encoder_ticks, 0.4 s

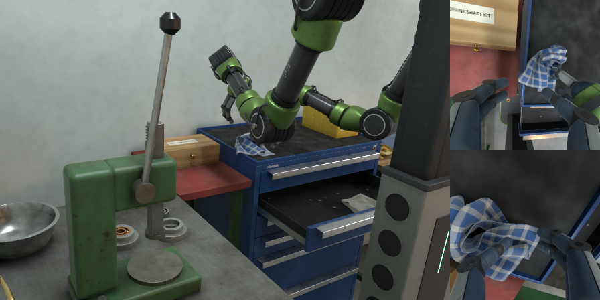R joints -18 13 92 8 -66 168, 584 -45 999, 0 0 -100, -88 -48 1, 40, tips 0 -29 145, 12 28 147, -12 28 146. L joints -4 20 99 48 -99 108, 604 82 1112, 18 -14 -97, 0 -99 14, 55, tips 0 37 145, 12 -35 147, -12 -36 146. Torso joints 785. Base. Camera -625 909 1489, 80 -51 -33, -52 -85 6
1844,2198,3096,2134,1296,3963,40,0,-29,145,12,28,147,-12,28,146,1997,2278,3173,2590,925,3274,55,0,37,145,12,-35,147,-12,-36,146,785,0,0,2048

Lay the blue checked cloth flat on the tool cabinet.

1842,2198,3056,2135,1329,3961,40,0,-30,145,12,28,147,-12,28,146,1997,2278,3173,2590,925,3274,55,0,37,145,12,-36,147,-12,-35,146,785,0,0,2048
